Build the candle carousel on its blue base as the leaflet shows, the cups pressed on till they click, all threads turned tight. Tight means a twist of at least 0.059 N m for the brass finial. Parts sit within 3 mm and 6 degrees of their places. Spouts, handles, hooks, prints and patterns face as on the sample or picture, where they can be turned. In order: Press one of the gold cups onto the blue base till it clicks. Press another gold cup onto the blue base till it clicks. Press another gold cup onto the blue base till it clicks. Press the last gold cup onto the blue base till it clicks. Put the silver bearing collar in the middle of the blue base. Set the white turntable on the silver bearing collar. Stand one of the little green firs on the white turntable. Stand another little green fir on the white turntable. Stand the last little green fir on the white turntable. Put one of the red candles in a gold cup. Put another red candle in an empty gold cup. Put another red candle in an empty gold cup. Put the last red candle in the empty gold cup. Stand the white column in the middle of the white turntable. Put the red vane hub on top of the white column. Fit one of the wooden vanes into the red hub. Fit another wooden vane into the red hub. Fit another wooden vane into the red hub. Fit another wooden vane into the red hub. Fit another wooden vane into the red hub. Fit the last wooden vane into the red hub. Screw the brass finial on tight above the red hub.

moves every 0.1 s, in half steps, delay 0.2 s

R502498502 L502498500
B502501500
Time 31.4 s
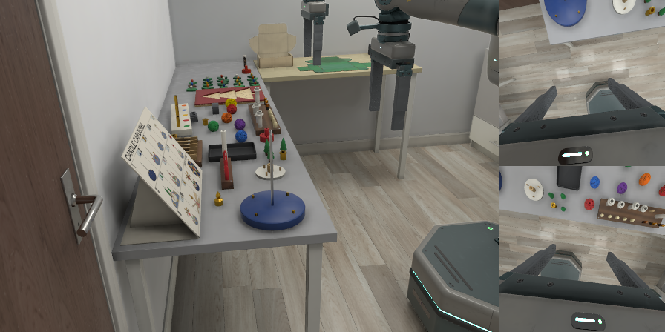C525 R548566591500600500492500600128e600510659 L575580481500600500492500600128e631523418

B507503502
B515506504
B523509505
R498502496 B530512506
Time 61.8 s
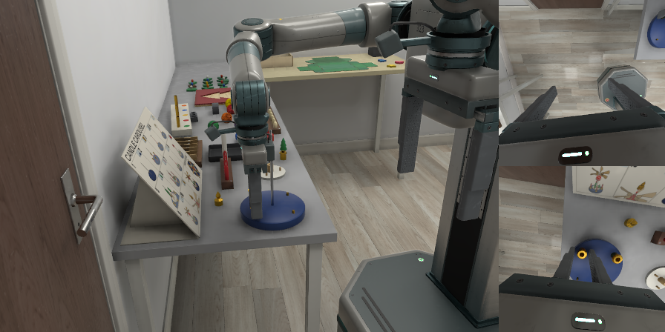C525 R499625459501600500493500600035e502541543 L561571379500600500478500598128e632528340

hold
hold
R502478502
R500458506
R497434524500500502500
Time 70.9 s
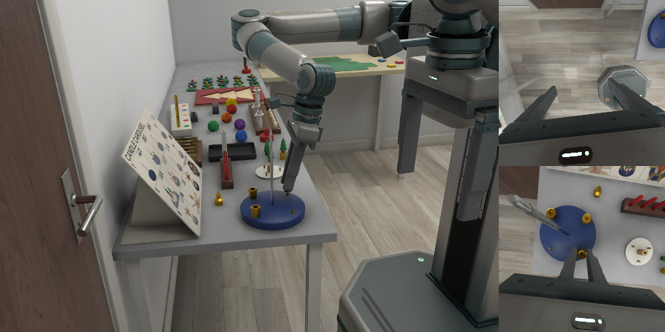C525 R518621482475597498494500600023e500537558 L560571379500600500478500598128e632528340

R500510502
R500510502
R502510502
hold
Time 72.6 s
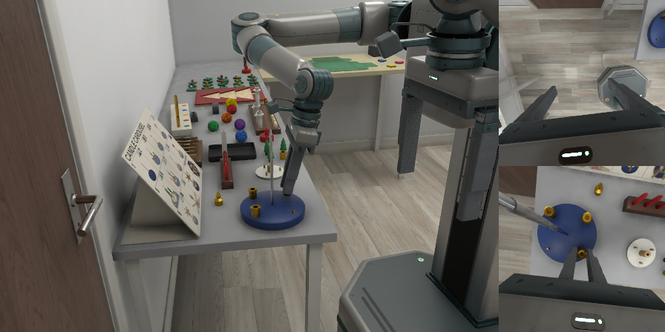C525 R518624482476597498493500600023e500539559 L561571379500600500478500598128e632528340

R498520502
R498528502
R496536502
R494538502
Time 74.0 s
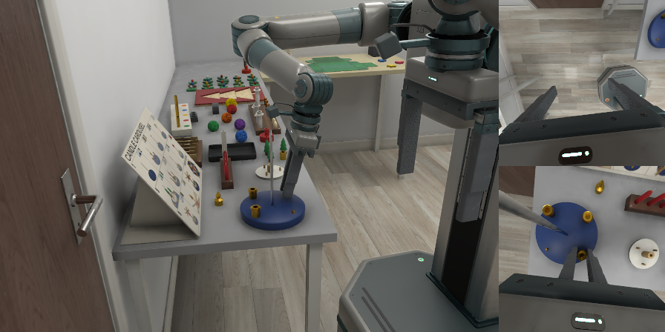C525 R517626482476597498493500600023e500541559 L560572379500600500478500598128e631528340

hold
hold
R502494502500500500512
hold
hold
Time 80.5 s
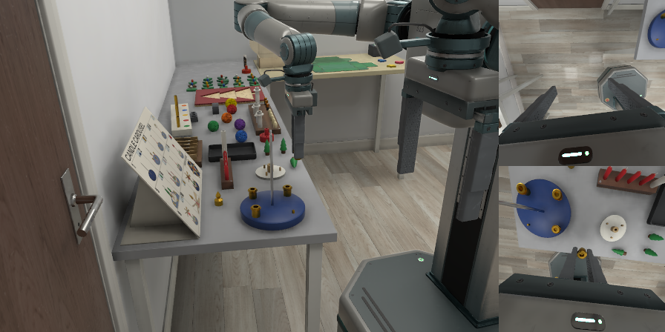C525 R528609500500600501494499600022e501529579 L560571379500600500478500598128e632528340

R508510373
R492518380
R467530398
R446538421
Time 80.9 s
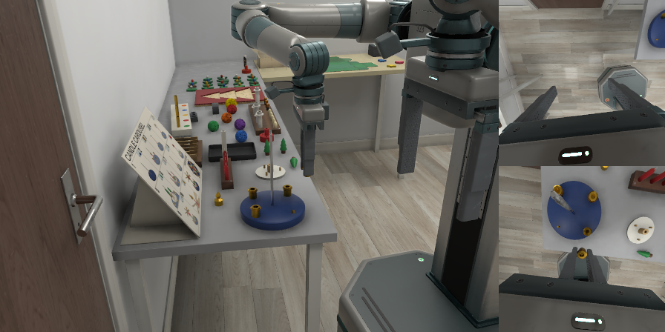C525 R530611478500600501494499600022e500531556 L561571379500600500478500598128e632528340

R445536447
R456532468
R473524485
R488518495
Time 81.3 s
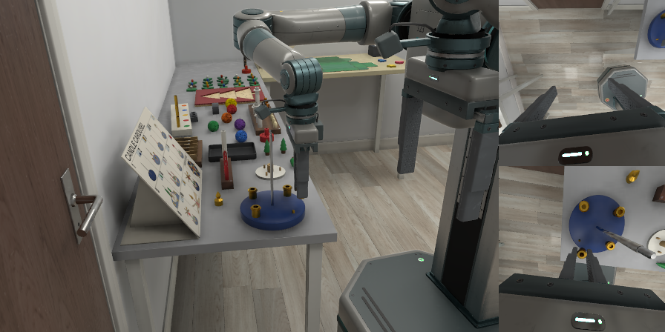C525 R524617462501600501494499600022e502536543 L560571379500600500478500598128e632528340

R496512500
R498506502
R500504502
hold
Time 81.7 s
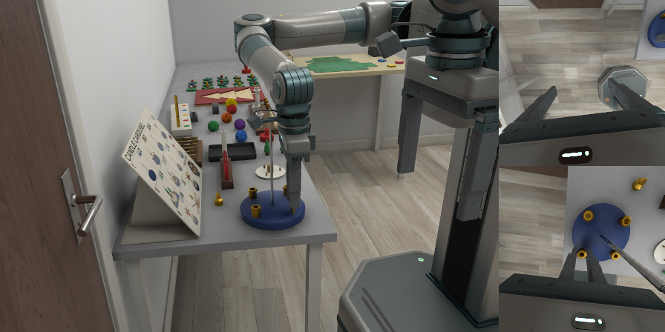C525 R520621460500600500494500600022e502538542 L561571379500600500478500598128e632528340

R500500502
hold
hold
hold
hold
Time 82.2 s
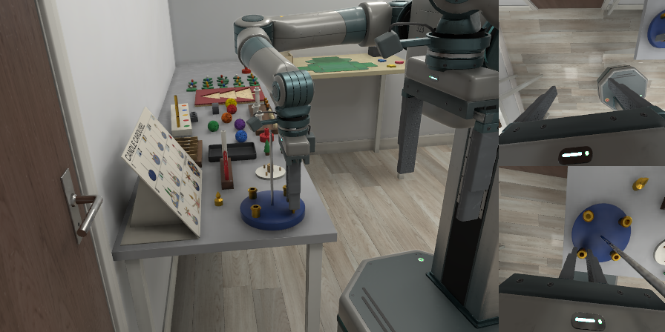C525 R520621460500600500494500600022e502539542 L561571379500600500478500598128e632528340

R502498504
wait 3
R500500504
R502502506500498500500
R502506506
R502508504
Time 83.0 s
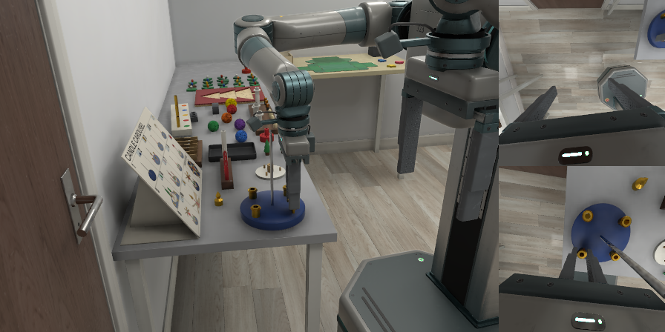C525 R520622460500600500494500600022e502539542 L561571379500600500478500598128e632528340

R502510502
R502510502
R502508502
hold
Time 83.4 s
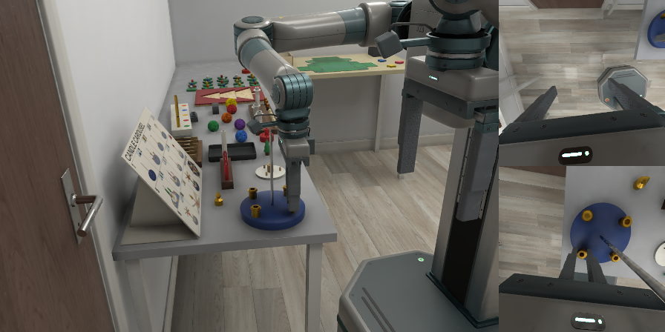C525 R520623461500600500493500600022e502540542 L561571379500600500478500598128e632528340

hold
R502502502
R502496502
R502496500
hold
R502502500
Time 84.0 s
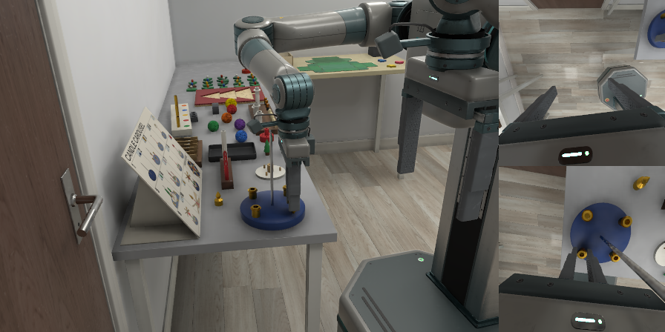C525 R520623461500600500493500600022e502540542 L560571379500600500478500598128e632528340

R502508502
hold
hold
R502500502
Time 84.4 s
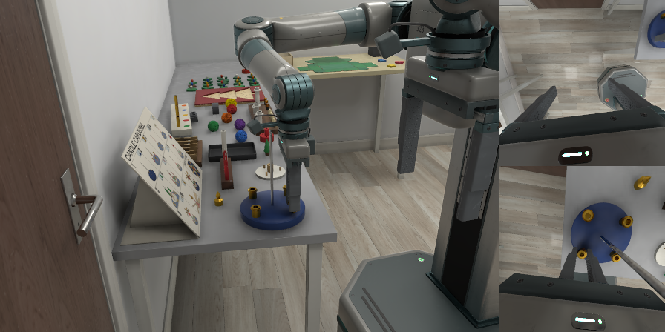C525 R520623460500600500493500600022e502540542 L561571379500600500478500598128e632528340

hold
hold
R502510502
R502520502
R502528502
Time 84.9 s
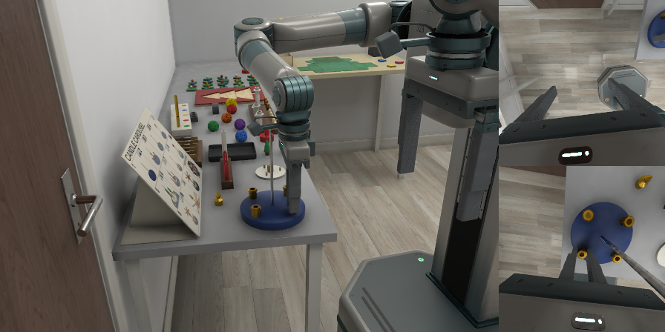C525 R520624460500600500493500600022e502541542 L561571379500600500478500598128e632528340

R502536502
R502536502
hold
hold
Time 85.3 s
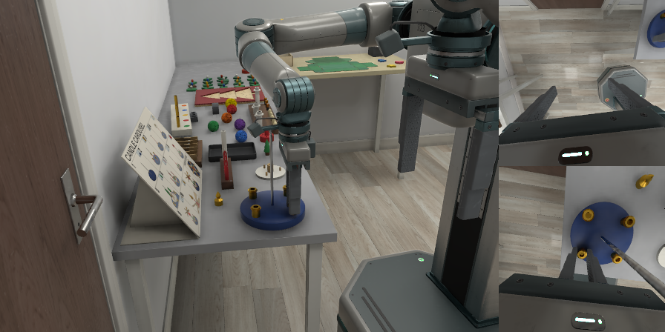C525 R520625460500600500493500600023e502541542 L561571380500600500478500598128e632528340

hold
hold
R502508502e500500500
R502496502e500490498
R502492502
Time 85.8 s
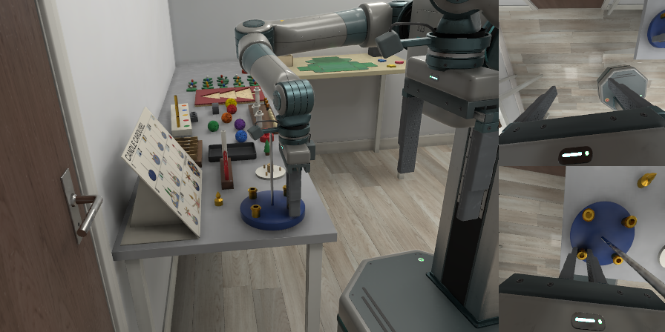C525 R520626460500600500492500600022e502542542 L561571379500600500478500598128e631528340

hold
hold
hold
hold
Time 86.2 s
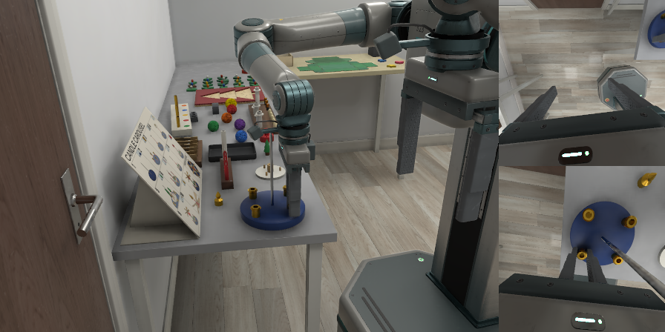C525 R520626460500600500493500600022e502541542 L560572379500600500478500598128e632528340

hold
R502494502500500500513
hold
hold
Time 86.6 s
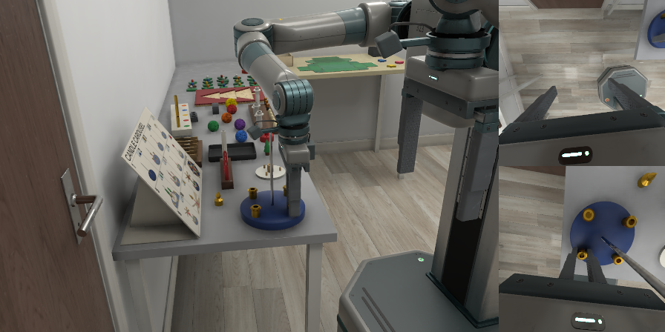C525 R520626460500600500493500600025e502541542 L560571379500600500478500598128e632528340

R500500504
hold
hold
hold
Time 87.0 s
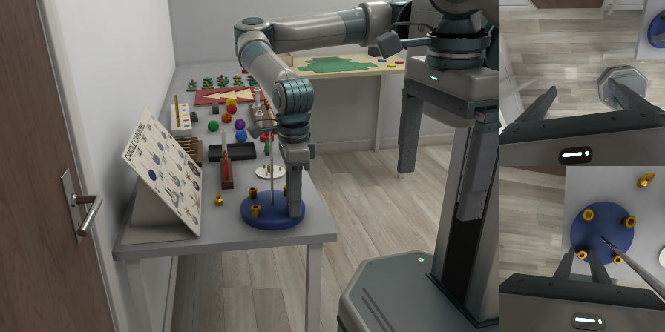C525 R520625460500600500493500600035e502540542 L561571379500600500478500598128e632528340

R502478502
R504458504
R513432517500500502500
R526416533500498506500
R538400546498498508500
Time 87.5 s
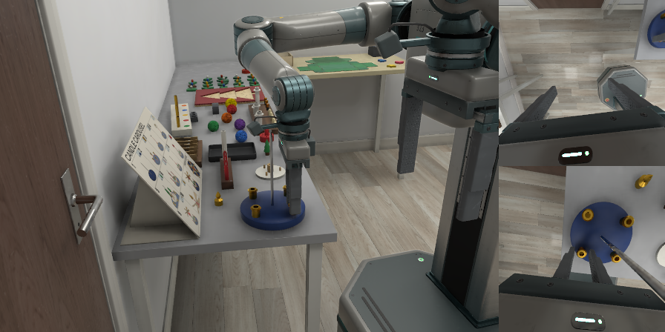C525 R520623461500600500493500600035e502539542 L560571379500600500478500598128e632528340

R543392558498498510500
R539388566498498510500
R528390575499498512496
R502402588499496512500
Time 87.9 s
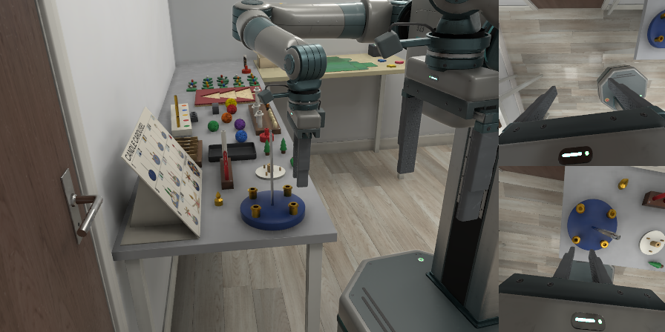C525 R525607467496600499492501600035e501528547 L561571379500600500478500598128e632528340

R473422601499496514500
R441454605499496512500e506466618
R417484602499496512500
R401508595501498512500
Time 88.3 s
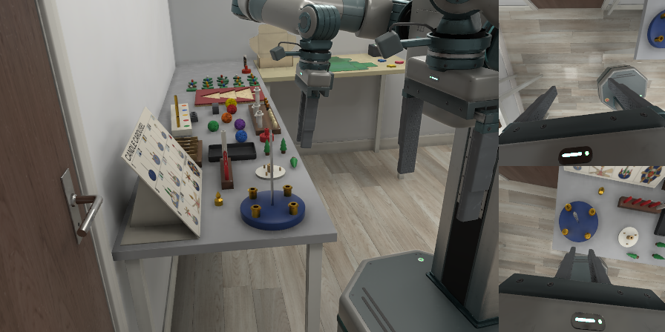C525 R527590481488599497490501599031e502515560 L561571379500600500478500598128e632528340

R394522589500498510500
R392528587500498510500
R392530585499498512500
R390530586499498512500e521530597
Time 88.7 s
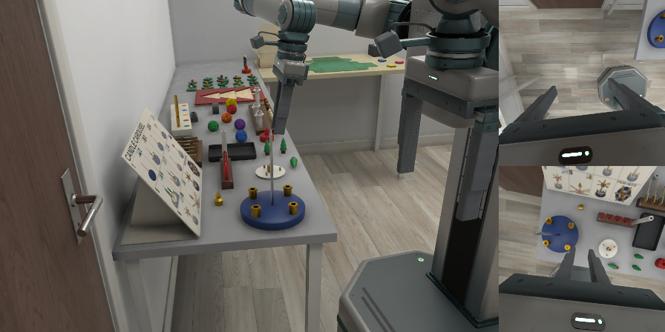C525 R511590497482598496488501599031e503516581 L560571379500600500478500598128e632528340

R390530586499498512500e525526591
R390528586499498512500
R390528586499498512500
R392528585499498512500
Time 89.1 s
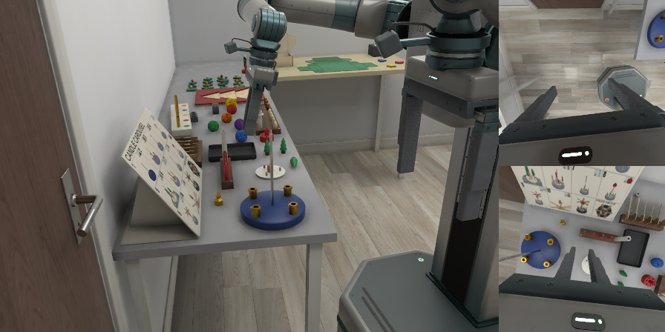C525 R493595511476597495486501599031e507521599 L560571379500600500478500598128e632528340

R392530585501498512500
R392530583499498512500
R390530584499498512500
R390530586499498512500
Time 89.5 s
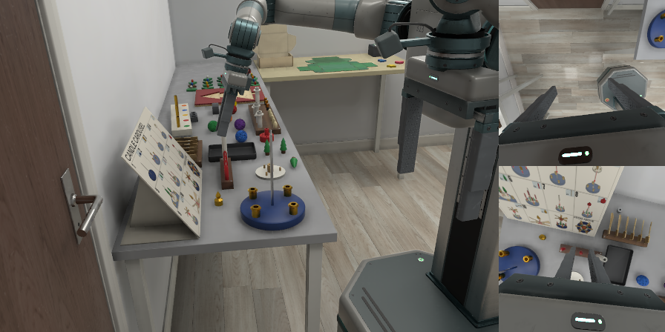C525 R474601526470595494485501599031e512526612 L561571379500600500478500598128e632528340

R390530584501498512500e518522533
R390536576501496512500e511520519
R387544562499496512500
R386556542499498512500
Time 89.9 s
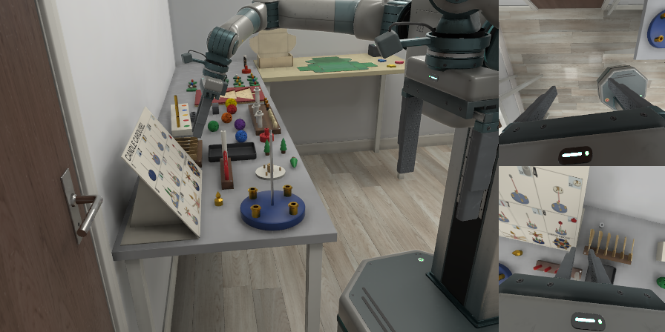C525 R455606540465593493483501599031e516531620 L560571379500600500478500598128e632528340

R389564524499498512500
R406564511499498512500
R426556504
R454544498
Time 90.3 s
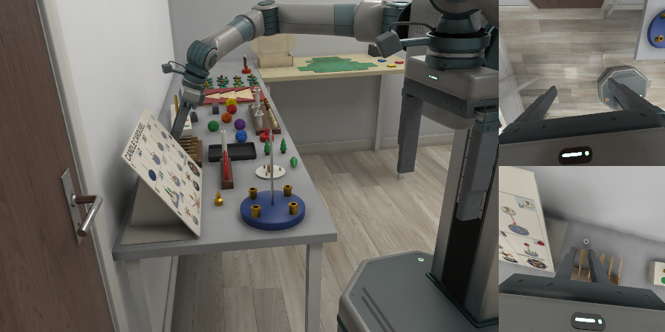C525 R435615549459591492482500598031e515536619 L560571379500600500478500598128e632529340

R476534497500500504500
R492520496
R498510498
hold
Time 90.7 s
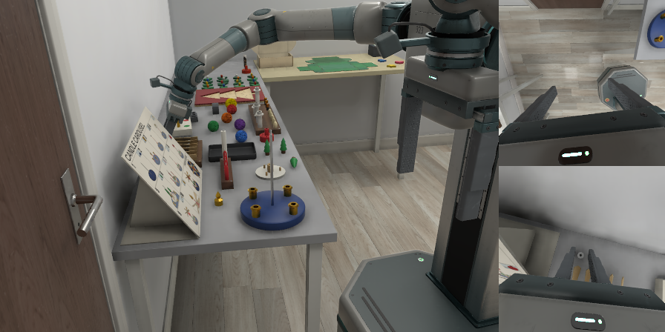C525 R425624549456590492481500598031e512542614 L560571379500600500478500598128e632529340

hold
hold
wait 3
R502498500
hold
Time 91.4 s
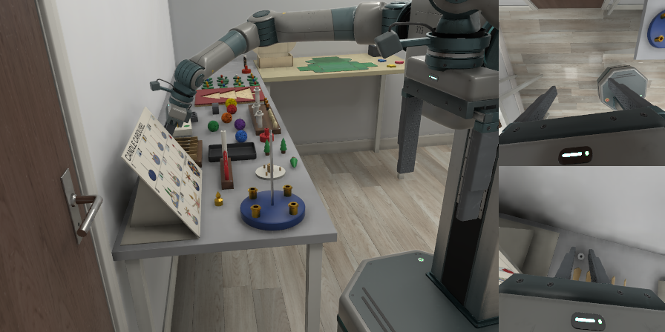C525 R425625549455589492481499598031e512543614 L560571379500600500478500598128e632529340

hold
R504512502
R506524504498500500500
R506532504
R504528504
R502518502
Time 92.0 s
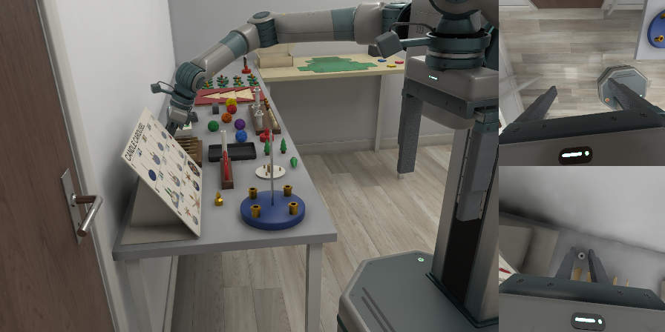C525 R425628549456589492481500598031e512544614 L560571379500600500478500598128e632529340

hold
hold
R502498500500500500468
hold
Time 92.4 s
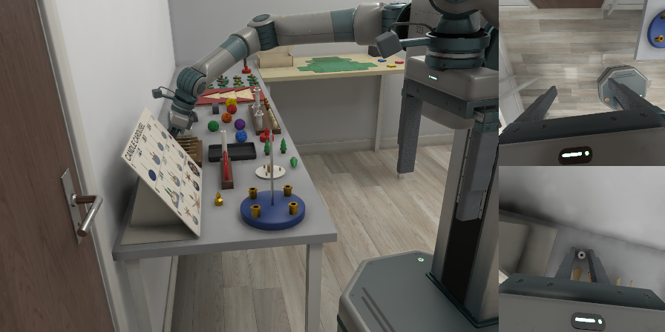C525 R425631549455589491481500598031e512546614 L560571379500600500478500598128e632529340

hold
hold
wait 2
R506476502
R512452503
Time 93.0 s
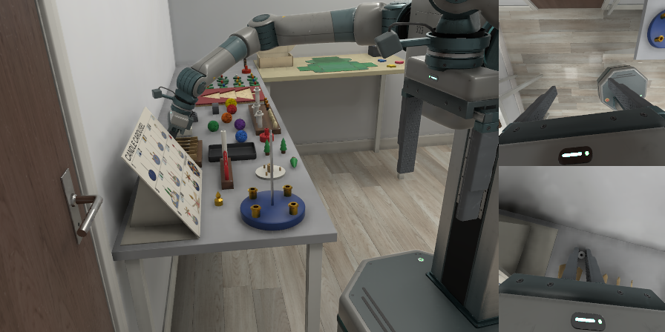C525 R425631549456589491481500598016e512546614 L560571379500600500478500598128e632529340

R526418505500502502500
R542398504500504500500
R552386503e520440535
R558382501e522436535
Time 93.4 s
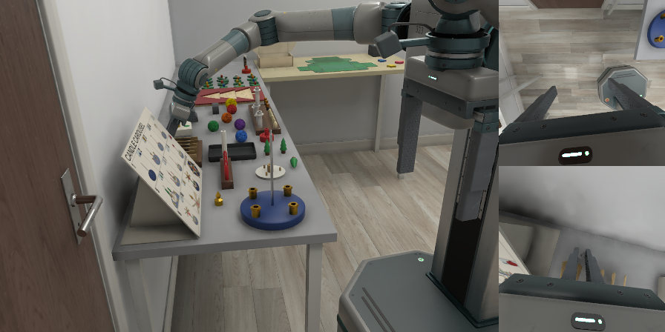C525 R428623549455589492482500598016e513542616 L560571379500600500478500598128e632529340

R562382495500502500500
R567386483500504498500
R572396464
R575408444500504498500
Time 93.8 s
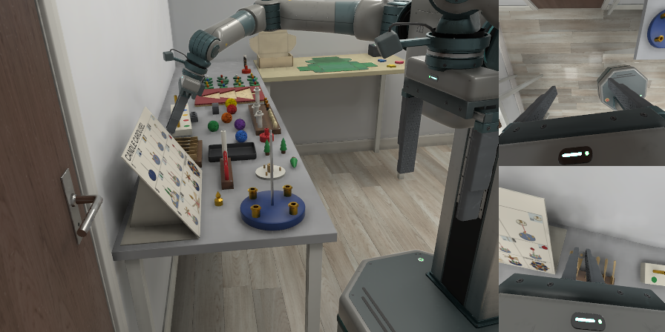C525 R438603549454589492483500599016e517532622 L561571379500600500478500598128e632529340

R580426426
R580440412500504500500
R579450404e471460439
R579460400500504500500
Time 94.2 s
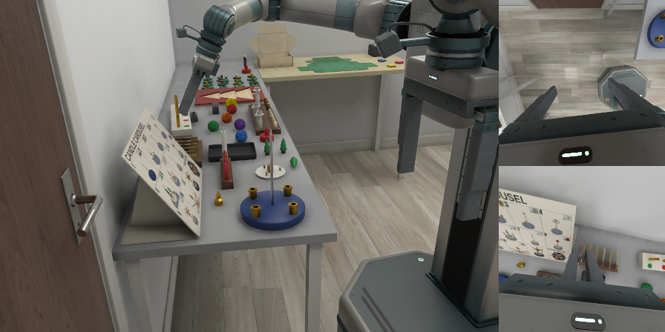C525 R450588539455589493485500599016e517524622 L561571379500600500478500598128e632529340

R579460398
R579464398500502498500
R579462398500502498500
R579462398500504500500
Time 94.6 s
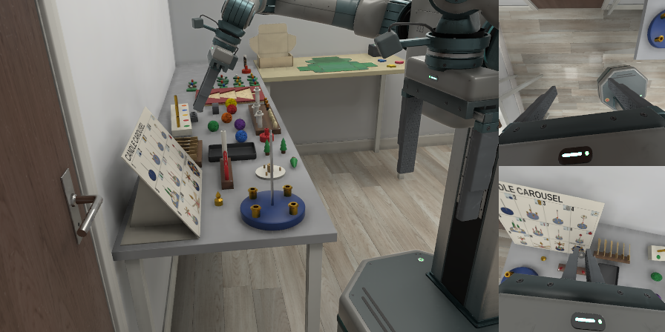C525 R463581522454589494488500599016e512518611 L560571379500600500478500598128e632528340

R579464400
R579464400e481460393
R581468400500502500500e486458387
R585476402500504498500
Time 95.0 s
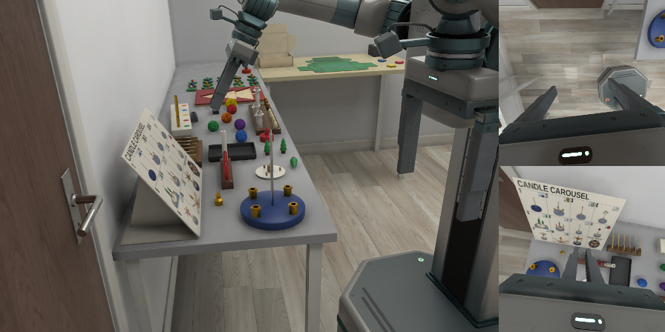C525 R476575504454589496490500599016e507512594 L560571379500600500478500598128e632528340

R589486403
R591494405498504500500
R592500411
R586506420498502500500
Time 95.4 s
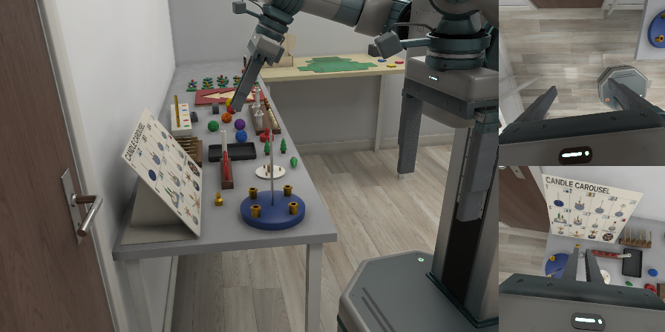C525 R491571486455589497491499600016e505505574 L561571379500600500478500598128e632528340

R571508436
R552512453
R531512474
R515512489500500500500
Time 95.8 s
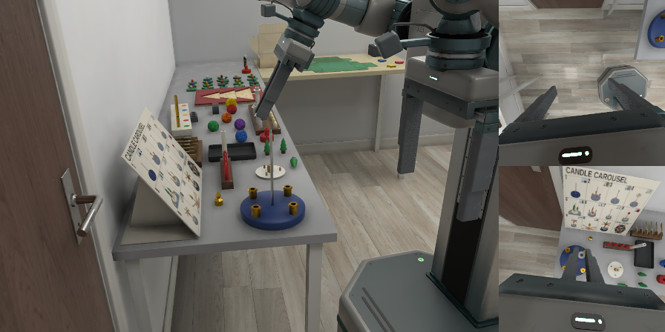C525 R504572473454589497493500600016e505503556 L561571379500600500478500598128e632528340

R506510498
R504508500
hold
R502502502
